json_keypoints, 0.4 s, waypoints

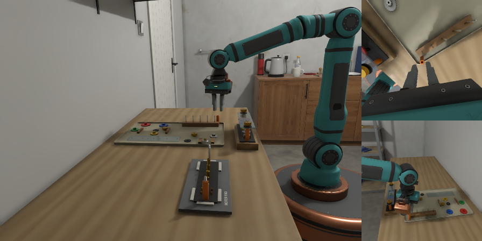R 573 -51 886, 0 0 -100, 79 -61 0, 22. Camera 871 1058 1160, -10 -96 -27, -99 12 -5
{"arm": {"points": [573.0, -50.4, 1005.9, 556.0, -37.9, 885.9, 589.6, -63.7, 885.9]}}

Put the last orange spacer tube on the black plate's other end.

{"arm": {"points": [574.8, -50.0, 967.7, 557.8, -37.5, 847.7, 591.3, -63.3, 847.7]}}
